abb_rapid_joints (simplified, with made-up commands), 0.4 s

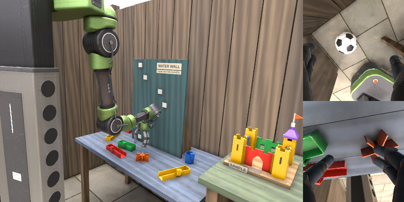R joints 19 2 96 41 -100 109, 437 -270 85, -21 8 -97, -46 -89 3, 69, tips 0 -44 145, 12 43 146, -12 43 146. L joints 53 23 67 37 -104 70, 439 589 86, 3 3 -100, 48 -88 -1, 126, tips 0 75 145, 12 -74 147, -12 -74 147. Torso joints 530. Base. Camera -661 -720 588, 93 32 -18, 33 -94 4
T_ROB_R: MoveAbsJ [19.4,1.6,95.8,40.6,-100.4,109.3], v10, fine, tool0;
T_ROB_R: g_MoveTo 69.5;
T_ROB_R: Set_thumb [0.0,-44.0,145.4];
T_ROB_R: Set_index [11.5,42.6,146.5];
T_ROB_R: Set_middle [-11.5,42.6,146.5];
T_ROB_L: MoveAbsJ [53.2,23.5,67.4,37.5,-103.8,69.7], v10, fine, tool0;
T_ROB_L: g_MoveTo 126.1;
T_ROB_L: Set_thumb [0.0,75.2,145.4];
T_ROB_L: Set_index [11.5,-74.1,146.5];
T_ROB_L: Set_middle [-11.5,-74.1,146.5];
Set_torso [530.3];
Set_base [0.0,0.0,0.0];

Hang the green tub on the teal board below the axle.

T_ROB_R: MoveAbsJ [10.2,8.5,86.4,42.0,-99.7,106.0], v200, fine, tool0;
T_ROB_R: g_MoveTo 33.5;
T_ROB_R: Set_thumb [0.0,-24.6,145.5];
T_ROB_R: Set_index [11.5,23.6,146.6];
T_ROB_R: Set_middle [-11.5,23.6,146.6];
T_ROB_L: MoveAbsJ [53.3,23.5,67.5,37.5,-103.9,69.6], v10, fine, tool0;
Set_base [0.3,0.1,0.0];
